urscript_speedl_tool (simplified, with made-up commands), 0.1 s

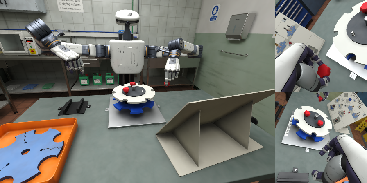R -313 193 621, 3 99 17, 98 0 -18, 26, tips 15 19 124, 15 76 126, 6 43 74, -10 40 66, -22 39 60. L 177 257 662, 0 100 0, 32 0 95, 17, tips 15 -24 124, 15 -68 125, 6 -44 64, -10 -41 57, -22 -41 52. Base. Camera 420, 1 44 90, 100 -3 0

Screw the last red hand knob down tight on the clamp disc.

right: speedl(in_tool([0.000, 0.000, 0.000, 0.00, 0.00, 0.00]), a=5)
right: rq_move(185)
right: set_thumb([0.000, 0.000, 0.000])
right: set_index([0.000, 0.000, 0.000])
right: set_middle([0.000, 0.000, 0.000])
right: set_ring([0.000, 0.000, 0.000])
right: set_little([0.000, 0.000, 0.000])
left: speedl(in_tool([0.209, -0.071, -0.049, 0.03, -0.01, -1.27]), a=5)
left: rq_move(250)
left: set_thumb([0.000, 0.000, 0.000])
left: set_index([0.000, 0.000, 0.000])
left: set_middle([0.000, 0.000, 0.000])
left: set_ring([0.000, 0.000, 0.000])
left: set_little([0.000, 0.000, 0.000])
set_base([0.000, 0.000, 0.00])
